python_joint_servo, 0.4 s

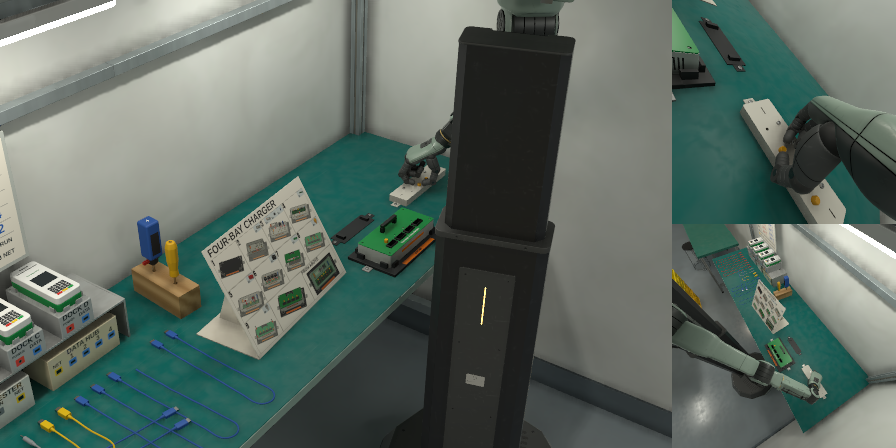R joints -21 39 21 44 -61 -102, 558 322 21, -1 1 -100, -18 98 1, 7, tips 22 37 129, 24 75 130, 8 52 89, -14 48 80. Torso joints 831. Base. Camera -1892 -172 1428, 81 25 -53, 30 -95 0
arm.servo_j([-0.369, 0.673, 0.371, 0.765, -1.057, -1.776])
arm.gripper.move(0.007)
arm.move_thumb(0.022, 0.037, 0.129)
arm.move_index(0.024, 0.075, 0.130)
arm.move_middle(0.008, 0.052, 0.089)
arm.move_ring(-0.014, 0.048, 0.080)
torso.move(0.831)
base.move(0.000, 0.000, 0.000)

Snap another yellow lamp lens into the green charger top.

arm.servo_j([-0.369, 0.690, 0.334, 0.773, -1.043, -1.792])
arm.gripper.move(0.002)
arm.move_thumb(0.023, 0.040, 0.129)
arm.move_index(0.024, 0.068, 0.130)
arm.move_middle(0.008, 0.052, 0.090)
